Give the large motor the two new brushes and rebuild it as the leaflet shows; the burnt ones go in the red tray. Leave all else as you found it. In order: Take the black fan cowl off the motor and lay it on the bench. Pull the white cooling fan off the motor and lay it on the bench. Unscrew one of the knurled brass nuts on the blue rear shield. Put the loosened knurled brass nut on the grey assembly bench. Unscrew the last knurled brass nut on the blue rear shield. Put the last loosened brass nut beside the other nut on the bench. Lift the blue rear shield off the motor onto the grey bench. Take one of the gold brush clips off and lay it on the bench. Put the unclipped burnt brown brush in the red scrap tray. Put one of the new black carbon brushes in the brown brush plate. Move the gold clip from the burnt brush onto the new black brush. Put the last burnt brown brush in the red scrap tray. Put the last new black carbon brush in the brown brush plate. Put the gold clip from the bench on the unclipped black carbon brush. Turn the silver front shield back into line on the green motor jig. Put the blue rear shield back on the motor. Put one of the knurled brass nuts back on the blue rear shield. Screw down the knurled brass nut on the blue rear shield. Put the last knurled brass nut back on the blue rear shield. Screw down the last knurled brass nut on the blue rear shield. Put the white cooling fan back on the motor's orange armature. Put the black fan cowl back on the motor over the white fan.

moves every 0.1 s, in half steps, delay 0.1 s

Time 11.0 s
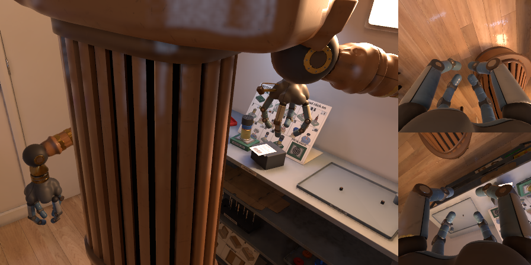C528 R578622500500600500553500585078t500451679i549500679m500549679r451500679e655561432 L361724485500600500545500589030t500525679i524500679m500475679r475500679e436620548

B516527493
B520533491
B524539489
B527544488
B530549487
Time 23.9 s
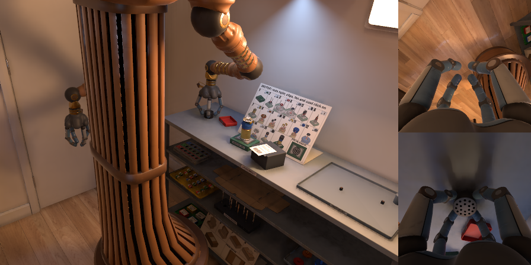C528 R522692689500600500600500492061t500460679i540500679m500540679r461500678e560595595 L340724635500600500563500578030t500525679i524500679m500475679r475500679e426620680

hold
hold
hold
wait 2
R498478496
R500456496
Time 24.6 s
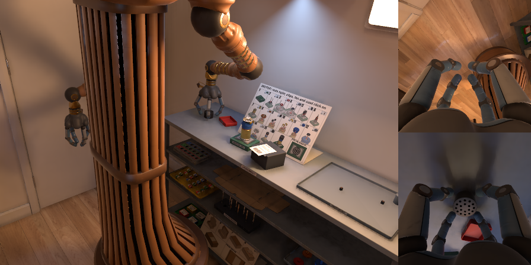C528 R522692689500600500600500492077t500452679i548500679m500549679r452500679e560595595 L340724635500600500563500578030t500525679i524500679m500475679r475500679e426620680

R507438487
R514430473t500502500i498500500m500498500r502500500e541480487
R526432452t500505500i495500500m500492500r508500500e557482469
R538440431m500494500r509500500e567492449
R543446417t500505500i495500500m500495500r504500500e567498440
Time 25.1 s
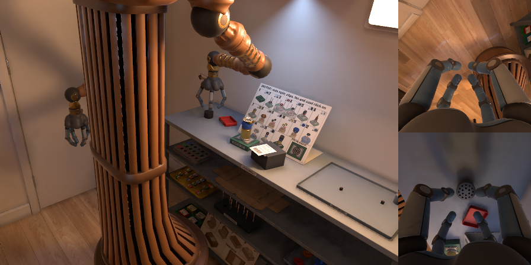C528 R524676683500600501600500492073t500454679i546500679m500546679r454500679e571591590 L340724635500600500563500578030t500525679i524500679m500475679r475500679e426620680

R545446416t500505500i495500500m500496500r504500500e564496437
R545446416i495500500r502500500e558492437
R545450416t500504499i493500498m500493498r508500498e554492434
R548456414t500501500i499500500m500499500r501500500e552492430
R550460412496498500500t500504499i494500498m500494498r506500498e549494426
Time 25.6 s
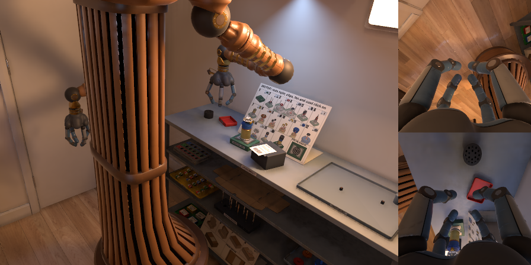C528 R536662661500600502600500492058t500461678i538500678m500539678r462500678e589590570 L340724635500600500563500578030t500525679i524500679m500475679r475500679e426619680

R550466410t500499501i502500501m500502501r497500501e545494422
R550472406496498500500i502500501e543492417
R552480404496496500500e540492411
R552484406e534494407
R552490404498496502500e528492402
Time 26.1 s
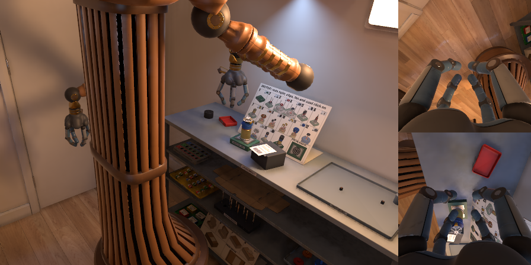C528 R550653637501600501600500494058t500461679i538500679m500538679r462500678e601589545 L340724635500600500563500578030t500525679i524500679m500475679r475500679e426620680

R552496404e525490400
R550500408496496500500e520488403
R546500414496496500500e514486411
R536500433498496500500e508486428
R524500454
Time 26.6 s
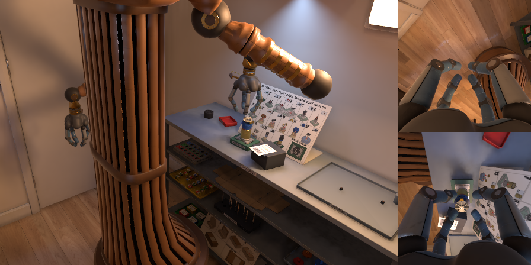C528 R563652612500600501600500498058t500461679i539500679m500539679r461500679e607586517 L340724635500600500563500578030t500525679i524500679m500475679r475500679e426620680

R512500475
hold
hold
hold
hold
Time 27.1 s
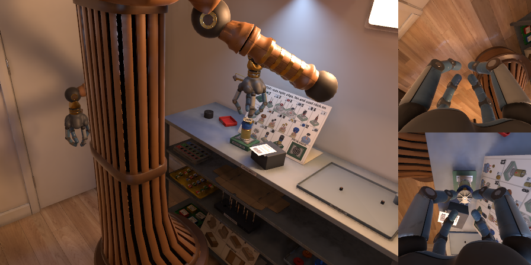C528 R566652606500600500600500499058t500461679i539500679m500539679r461500679e607585510 L340724635500600500563500578030t500525679i524500679m500475679r475500679e426620680

hold
hold
R500500496
hold
hold
R498500498
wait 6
R500514498
